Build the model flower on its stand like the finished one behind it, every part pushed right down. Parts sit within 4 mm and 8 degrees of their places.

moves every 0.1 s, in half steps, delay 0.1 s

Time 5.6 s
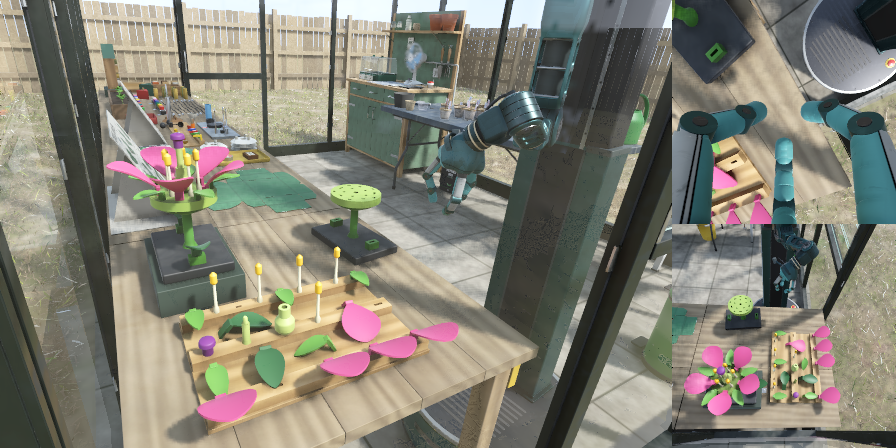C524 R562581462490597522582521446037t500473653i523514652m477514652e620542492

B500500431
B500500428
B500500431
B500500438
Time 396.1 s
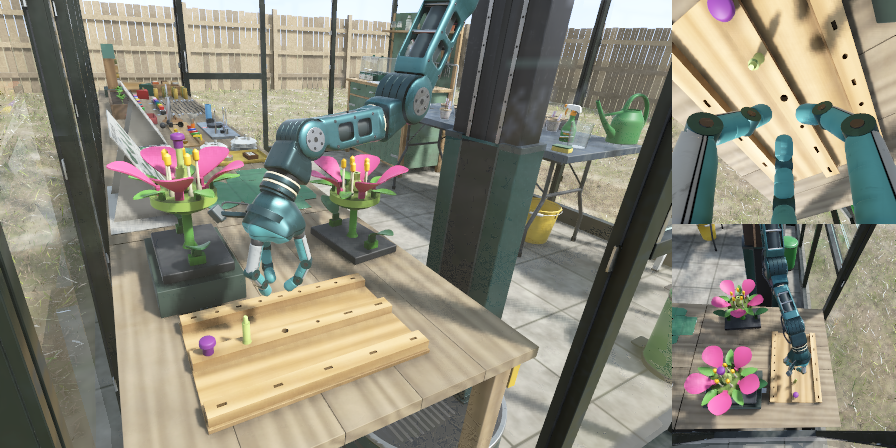C524 R474596394500600500554500584028t500478652i519511652m480511652e531526456

B532500500
B515500500
hold
hold
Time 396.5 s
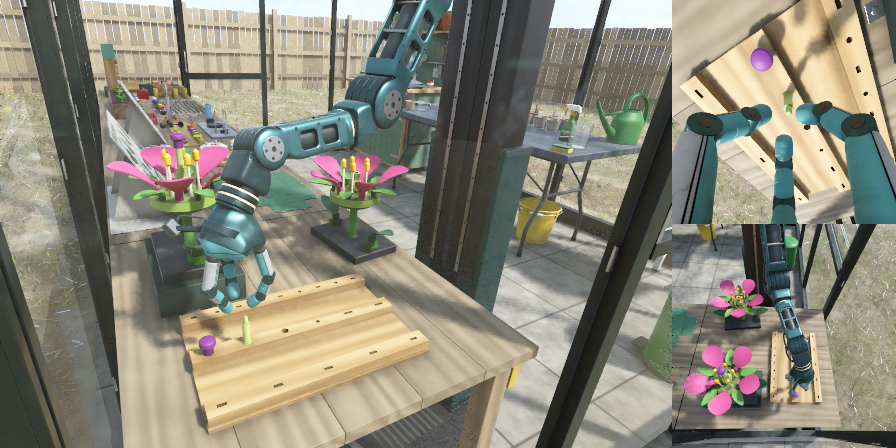C524 R463597387501600500554499584028t500478652i519511652m480511652e519526448

hold
hold
hold
hold
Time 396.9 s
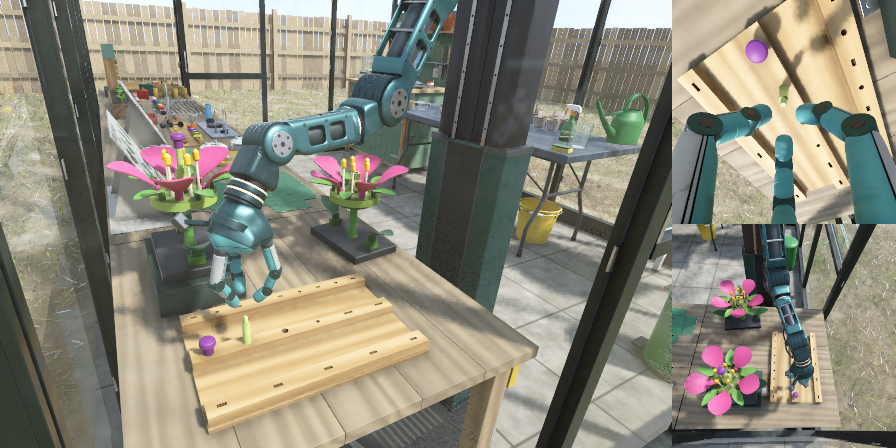C524 R465596388500600500554500584028t500478652i519511652m480511652e520526448

hold
hold
hold
hold
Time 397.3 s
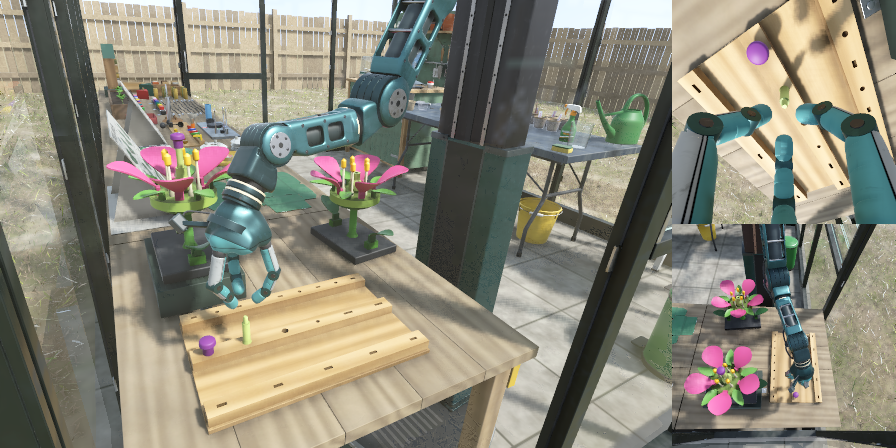C524 R465596388500600500554500584028t500478652i519511652m480511652e520526448

hold
hold
hold
hold
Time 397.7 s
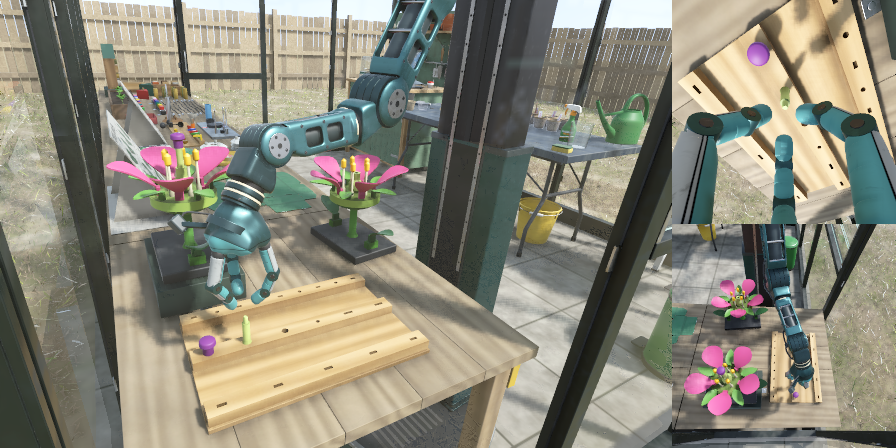C524 R464596387500600500554500584028t500478652i519511652m480511652e520526448

hold
R502526501
R504552501
R504558501
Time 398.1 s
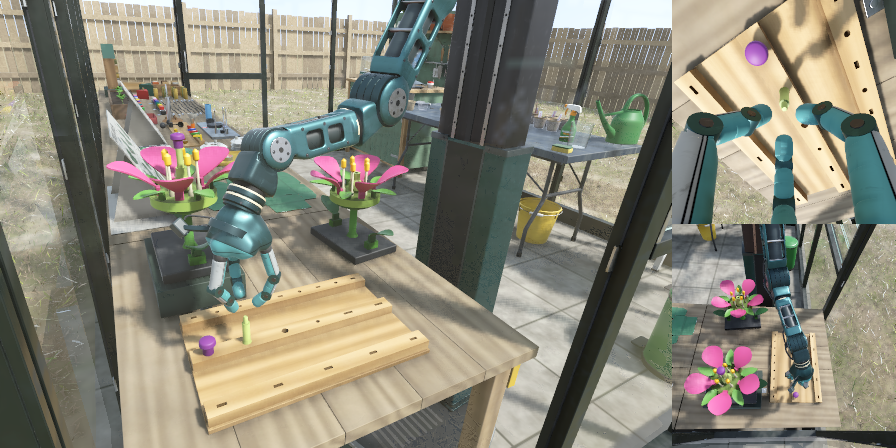C524 R465600388500600500554500584028t500478652i519511652m480511652e520526448

R502548501
R502536501
R502528501
R500514500
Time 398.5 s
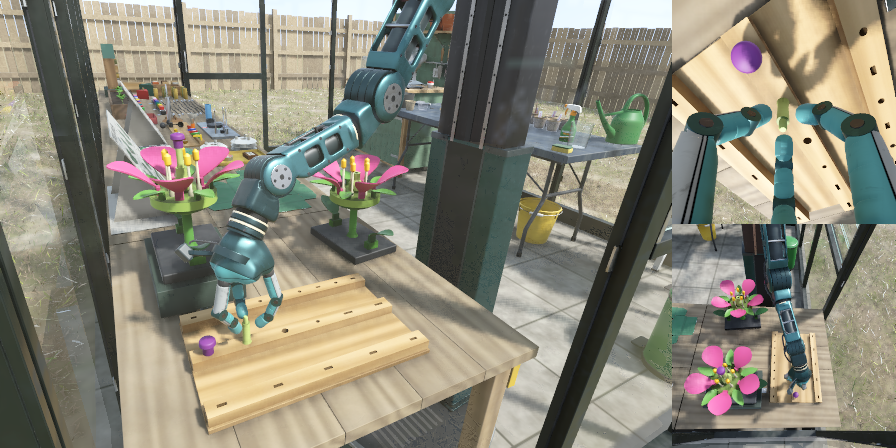C524 R465609388500600500554500584028t500478652i519511652m480511652e517524445

hold
hold
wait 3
R502498501
hold
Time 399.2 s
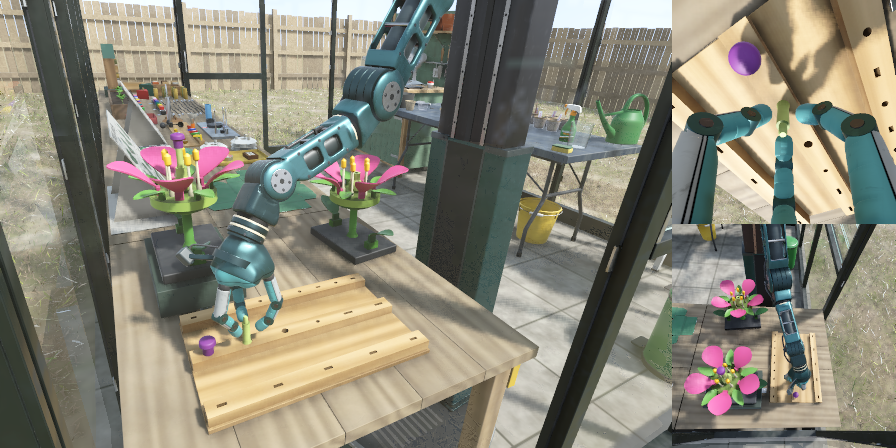C524 R465611388500600500554500584028t500478652i519511652m480511652e516523444

hold
hold
Rt500504500i496497500m504498500
hold
Rt500504500m504498500
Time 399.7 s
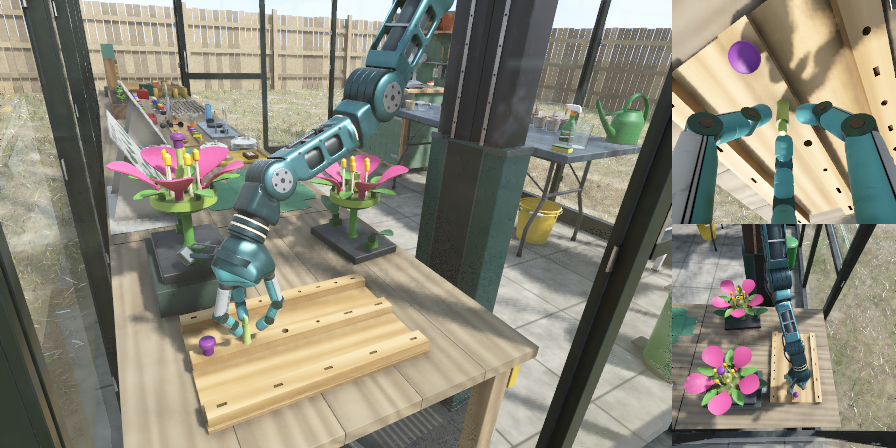C524 R465610388500600500554500584027t500479652i518511653m481511652e517523445

Rt500504500i495497500m504497500
Rt500504500m504497500
Rt500504500i495497500m504497500
Rt500504500i495497500m505497500
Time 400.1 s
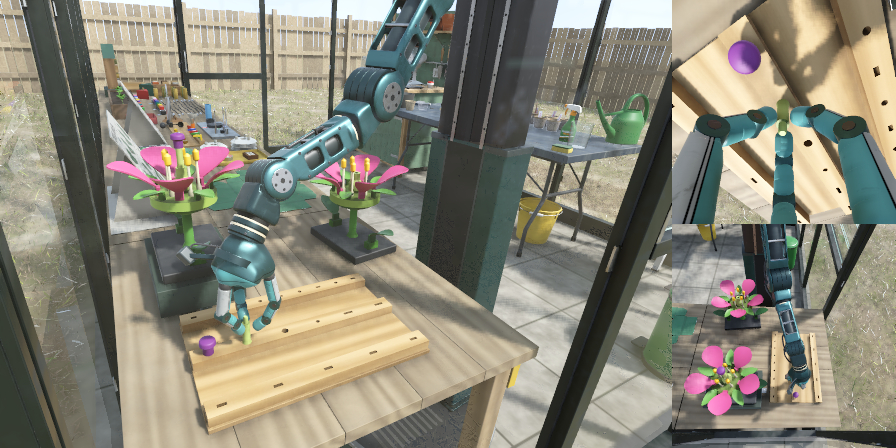C524 R465610388500600500554500584015t500484652i513508653m486508653e517523445

Rt500504500i495497500m505497500
Rt500499500i499500499m503499500
Rt500508496i489494493m510494494
Rt500516491i479488485m519489486
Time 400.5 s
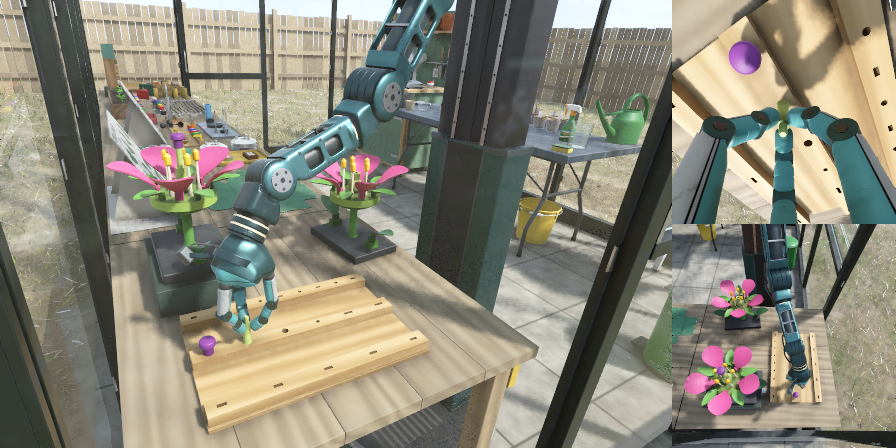C524 R465610388500600500554500584010t500486653i511506654m489507654e517523445

Rm519489486
R500496500i481489487m517490488
R500490500
R500480500i482489488
